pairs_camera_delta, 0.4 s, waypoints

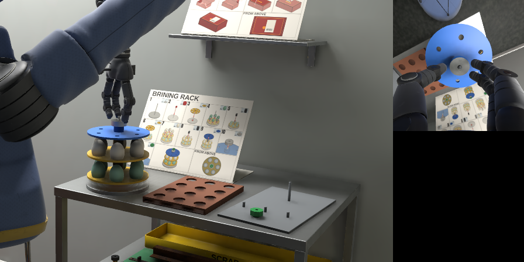R -242 -54 1849, -5 97 22, -56 -21 80, 53, tips 0 -39 176, 15 37 178, -15 37 178. Base. Camera 1358, 4 -98 -20

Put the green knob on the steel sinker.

position x=+44 y=-23 z=-32 rotation rx=+0.3 ry=-10.9 rz=-2.6 grip=-14 thumb thumb_x=+0 thumb_y=+10 thumb_z=-1 index index_x=+0 index_y=-9 index_z=-1 middle middle_x=+0 middle_y=-9 middle_z=-1 | base forward=+0 left=+1 turn_left=+0.0
